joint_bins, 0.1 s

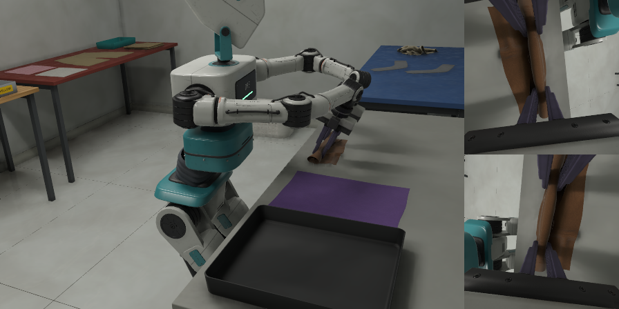R joints 87 -14 -88 56 -71 96 -14, 366 137 21, -39 4 -92, 92 -7 -39, 19. L joints 93 52 -96 98 106 -103 -48, 379 280 22, -39 2 -92, -92 8 39, 18. Torso joints 300. Base. Camera 638 -1414 661, -34 86 -38, 94 35 -4

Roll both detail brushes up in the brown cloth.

128 128 128 127 129 130 127 60 129 128 129 129 129 127 129 61 128 128 128 128
